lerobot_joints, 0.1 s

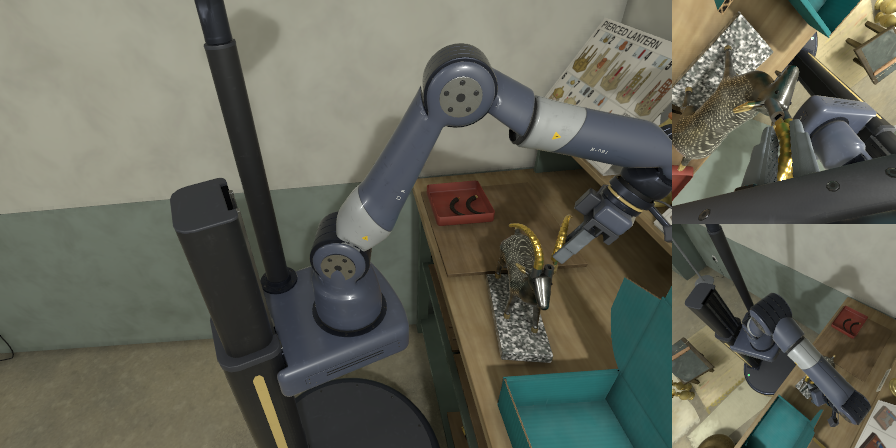R joints 30 37 68 -1 107 -156, 401 -204 277, -46 24 -85, -75 -62 23, 15. Torso joints 538. Base. Camera -132 -596 792, 24 77 -59, 93 -37 -10
{"j1.pos": 30.1, "j2.pos": 37.1, "j3.pos": 67.6, "j4.pos": -1.5, "j5.pos": 106.7, "j6.pos": -156.1, "grip.pos": 14, "t1.pos": 538.2, "forward.pos": 0.0, "left.pos": 0.0, "turn_left.pos": 0.0}

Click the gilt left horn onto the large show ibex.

{"j1.pos": 30.2, "j2.pos": 36.8, "j3.pos": 68.3, "j4.pos": -1.3, "j5.pos": 106.5, "j6.pos": -156.2, "grip.pos": 0, "t1.pos": 538.3, "forward.pos": 0.0, "left.pos": -0.1, "turn_left.pos": 0.0}
